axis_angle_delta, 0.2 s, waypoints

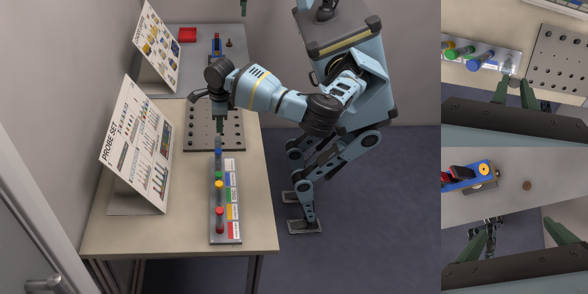R 380 -440 218, 0 0 -100, 0 -100 0, 110. L 506 369 170, 0 -1 -100, 0 -100 1, 24. Base. Camera 516 1237 935, -1 -71 -70, -100 2 0

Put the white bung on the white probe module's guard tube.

right position: 0.0 0.0 0.0
left position: 0.5 1.8 -0.9; rotation: 0.98 0.06 0.19 0.5; gripper: 0.0
base: 0.0 0.0 0.0
